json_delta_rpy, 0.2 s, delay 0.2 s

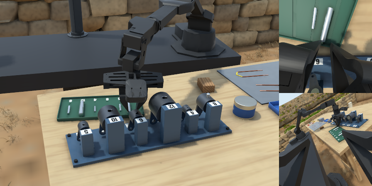R 262 -272 197, 36 93 -8, 91 -37 -20, 66. L 490 108 29, -13 0 -99, 14 99 -2, 19. Camera 1215 -41 480, -86 20 -48, 22 97 1

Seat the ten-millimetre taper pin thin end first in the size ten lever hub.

{"left": {"position": {"x": -1.2, "y": -1.3, "z": -2.2}, "rotation": {"roll": 0.6, "pitch": 0.3, "yaw": -0.4}}}
